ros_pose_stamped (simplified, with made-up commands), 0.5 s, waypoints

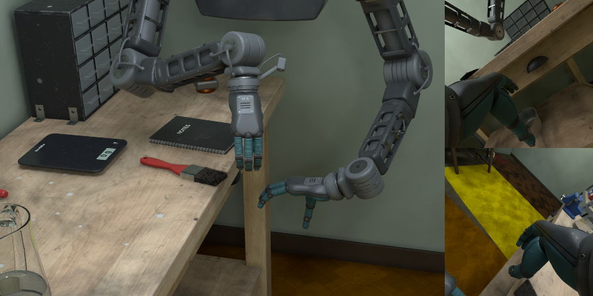R 445 90 964, -19 -6 -98, 94 28 -20, 47, tips 15 16 124, 21 78 125, 4 78 125, -12 78 121. L 284 120 736, 2 -48 -88, -2 88 -48, 96, tips 15 12 123, 21 -106 124, 4 -107 125, -13 -107 122. Camera 1731 454 1637, -85 -29 -44, -30 95 -4
right_pose: {position: {x: 0.4449, y: 0.0904, z: 0.9643}, orientation: {x: -0.593, y: -0.799, z: 0.079, w: 0.060}}
right_gripper: {position: 0.0472}
right_thumb: {thumb_x: 0.0151, thumb_y: 0.0158, thumb_z: 0.1241}
right_index: {index_x: 0.0209, index_y: 0.0777, index_z: 0.1251}
right_middle: {middle_x: 0.0042, middle_y: 0.0783, middle_z: 0.1255}
right_ring: {ring_x: -0.0123, ring_y: 0.0781, ring_z: 0.1215}
left_pose: {position: {x: 0.2838, y: 0.1204, z: 0.7364}, orientation: {x: -0.011, y: 0.968, z: -0.250, w: 0.005}}
left_gripper: {position: 0.0960}
left_thumb: {thumb_x: 0.0151, thumb_y: 0.0122, thumb_z: 0.1230}
left_index: {index_x: 0.0210, index_y: -0.1061, index_z: 0.1239}
left_middle: {middle_x: 0.0041, middle_y: -0.1068, middle_z: 0.1252}
left_ring: {ring_x: -0.0127, ring_y: -0.1070, ring_z: 0.1218}

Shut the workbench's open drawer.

finished: true
